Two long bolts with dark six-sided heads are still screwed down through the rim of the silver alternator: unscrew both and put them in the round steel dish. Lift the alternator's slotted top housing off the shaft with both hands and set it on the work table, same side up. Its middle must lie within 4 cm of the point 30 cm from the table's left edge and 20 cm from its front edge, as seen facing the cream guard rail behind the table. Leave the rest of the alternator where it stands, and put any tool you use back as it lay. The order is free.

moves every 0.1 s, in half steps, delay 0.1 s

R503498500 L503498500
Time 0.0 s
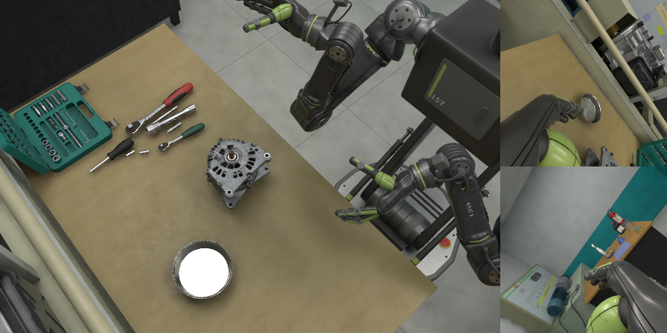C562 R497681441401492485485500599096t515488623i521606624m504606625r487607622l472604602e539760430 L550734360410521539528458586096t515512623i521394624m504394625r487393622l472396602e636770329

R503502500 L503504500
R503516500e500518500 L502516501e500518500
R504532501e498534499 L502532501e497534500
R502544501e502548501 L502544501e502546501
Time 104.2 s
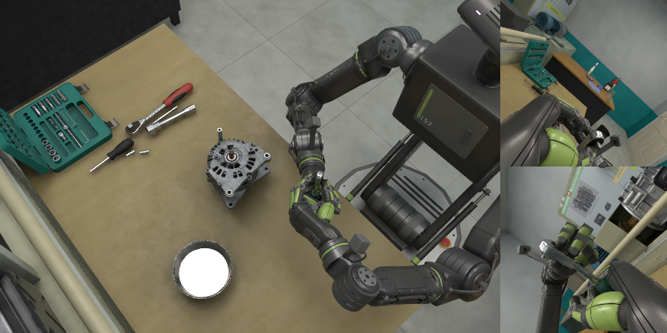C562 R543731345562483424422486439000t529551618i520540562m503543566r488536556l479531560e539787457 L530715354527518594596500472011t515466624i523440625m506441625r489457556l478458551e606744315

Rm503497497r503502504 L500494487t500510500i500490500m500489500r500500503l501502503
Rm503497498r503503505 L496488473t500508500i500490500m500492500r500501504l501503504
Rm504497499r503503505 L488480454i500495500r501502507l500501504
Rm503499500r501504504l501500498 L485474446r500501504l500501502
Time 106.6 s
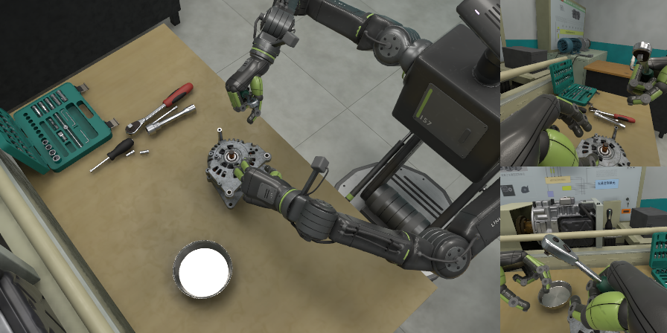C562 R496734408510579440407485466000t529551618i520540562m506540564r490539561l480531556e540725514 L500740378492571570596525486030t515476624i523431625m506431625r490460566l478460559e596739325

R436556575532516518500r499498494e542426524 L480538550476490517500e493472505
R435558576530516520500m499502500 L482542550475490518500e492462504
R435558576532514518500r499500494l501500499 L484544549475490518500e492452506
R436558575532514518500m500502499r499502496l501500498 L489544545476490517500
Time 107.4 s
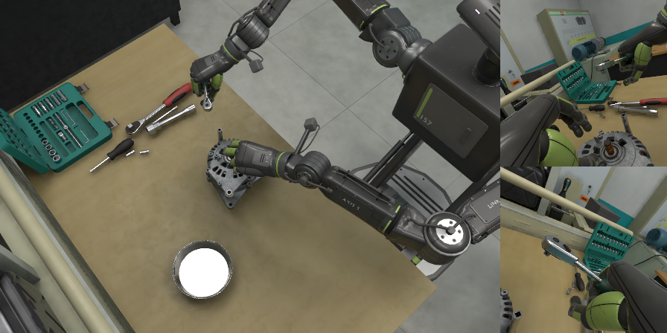C562 R466761442477596483406474476000t529551618i520540562m506541564r490537557l479532553e545713517 L492759398464586537589543486030t515476624i523431625m506431625r490460566l478460559e592731331

R487510515m500498500r501502503
Rr501503504 L504496498
Rm499498499r501504504
R503496500
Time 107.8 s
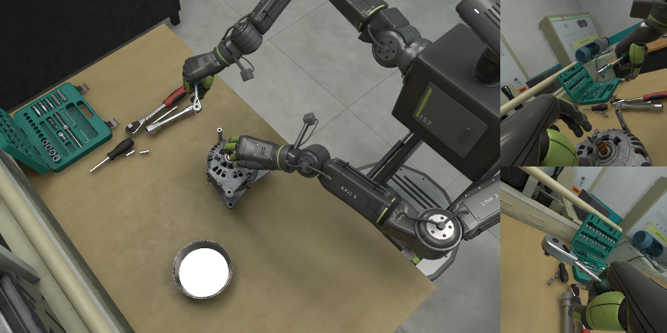C562 R462764446474596490407472477000t529551618i520540562m506539564r491538561l480532553e545714517 L491762400460586532588546485030t515476624i523431625m506431625r490460566l478460559e591732332

Rm499501498r500503499
Rm500502499r499501495 Lt500501500i500497500
Lt500513502i501482500m501491501r500500503l501501501
Lt499534499i500461494m500473499r499493526l501501515
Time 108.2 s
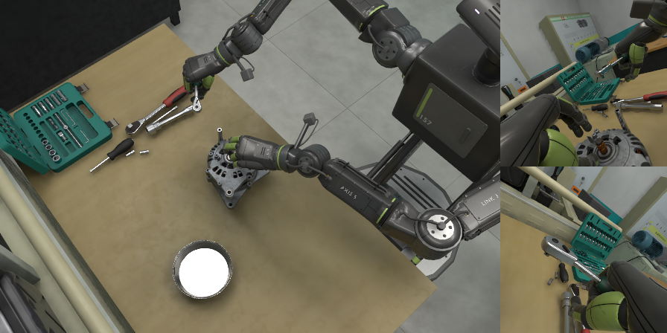C562 R462764447474596490407472478000t529551618i520540562m505539563r491538561l480532553e545714517 L491762400460586532588546485032t515477624i523429625m506431625r490460566l478460559e591732332

Rm501501502r499499497 Lt500548489i498454487m499457492r496460547l497484538
Rm502502502r499499496 Lt499544483i497462484m498454485r493422537l492442540
Rm502503502r498500495 Lt498528484i498477488r497425514l490418510
Lt501512490i499488492r501454494l493433485
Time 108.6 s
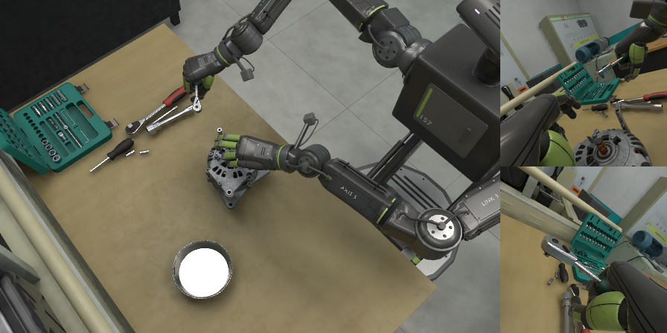C562 R462764446474596490407472478000t529551618i520540562m506541565r490536558l480532553e545714517 L491762400460586532588546485096t514528614i522378612m505382616r484404616l473425606e591732332

Rm500501499r499503497 Lm499492494r504484493l498468479
Rm498499497r500504499 Lt502502497r502489494l501492492
L495502496498502499500t500494506i500511509m500509508r501505507l503507508
L478508489497508497500t500489509i500512510r500508508
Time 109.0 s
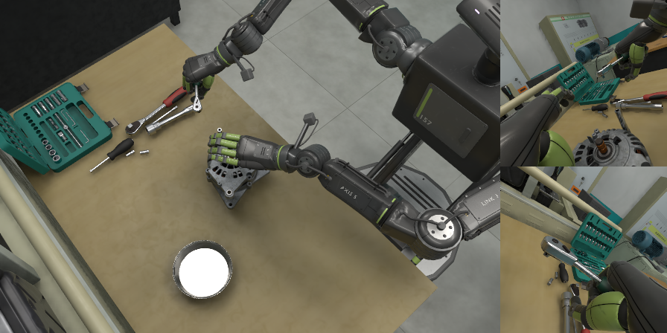C562 R462764446474596490407472478000t529551618i520540562m506541565r489537558l479532553e545714517 L491762400461586532588546485096t515536607i521371607m504371608r487372606l470376585e591732333

L461510484494514498500i500511508r500507506l501505505e481492536
L455506479491516498500t500495504i500505504r500503502l500502502e478506546
L466506485494512498500t500502499e483516543
L485500493497506500500t500502498e494510523
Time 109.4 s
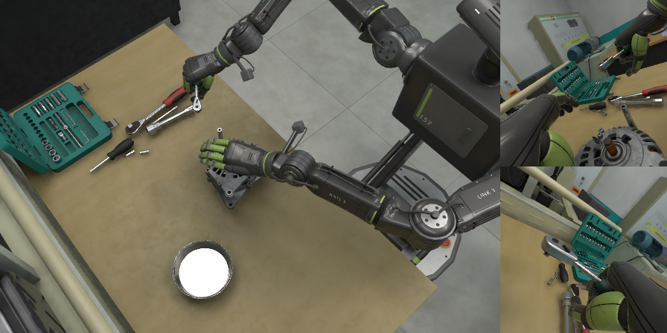C562 R462764447474596490407472478000t529551618i520540562m505541564r490537558l479532553e545714517 L482765396466589532587542475096t515525616i521383617m504382618r487381614l472386595e587732340

Lt500500499e498506509
Lt500497502
Lt500499501i500501501m500501501
L503500500i500500499
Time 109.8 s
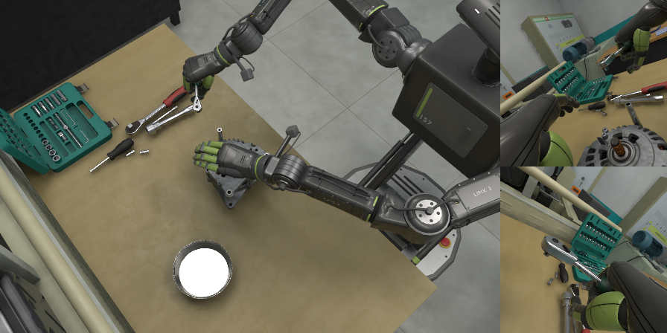C562 R462764446474596490407472478000t529551618i520540562m505541564r490537558l479532553e545714517 L481765396466589531587542473096t515525616i521384618m504382618r487382615l471385594e587733341

L503504500t500499501
L504506501i500499499
L504506501m500500499
L503508500
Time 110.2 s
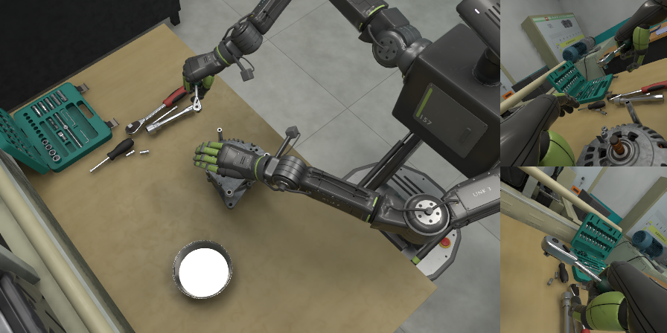C562 R462764447474596490407472478000t529551618i520540562m505541564r490537558l479532553e545714517 L481766396466589531587542473096t515524617i521383617m504383619r487382615l471385594e587734341

L503508500
L502508501
L503508500
L503506500
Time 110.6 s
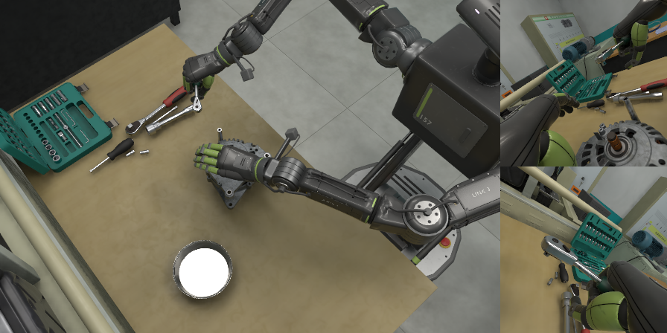C562 R462764446474596490407472478000t529551618i520540562m505541564r490537558l479532553e545714517 L481769396466589531587542473096t515524617i521383617m504383618r487382615l471385594e587735341

L503506500
L503506500
L503508500
L503506500
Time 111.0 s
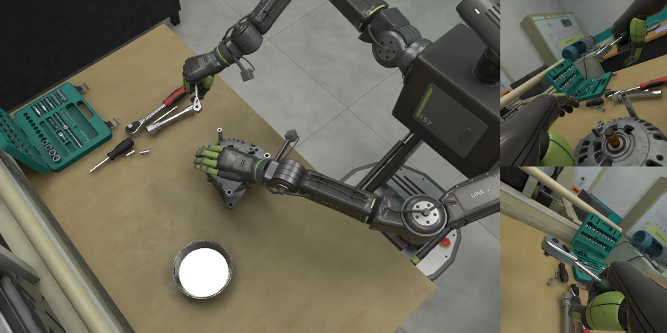C562 R462764446474596490407472478000t529551618i520540562m505541564r490537558l479532553e545714517 L481771396466589531587542473096t515524617i521383617m504383618r487382615l471385594e587736342

L503498500
hold
hold
hold
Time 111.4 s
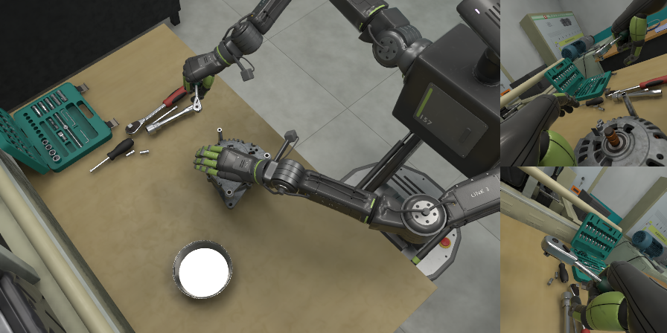C562 R462764446474596490407472478000t529551618i520540562m505541564r490537558l479532553e545714517 L481771396467589531587542473096t515524617i521383617m504383618r487382615l471385594e587736342

Lt500499500
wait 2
L506496502503500500500
L509496502504498498500
L510496503505496497500
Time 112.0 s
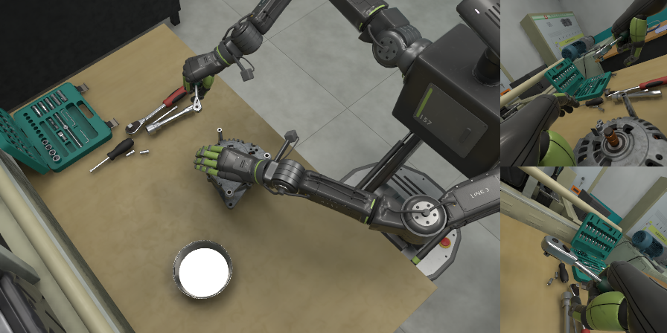C562 R462764446474596490407472478000t529551618i520540562m505541564r490537558l479532553e545714517 L482771396467589532587542474096t515523617i521383617m504383618r487382615l471385594e587736341

L510498503505492494500
L512500504506488492500
L511502506506486489500
L511504506506486489500t501501500
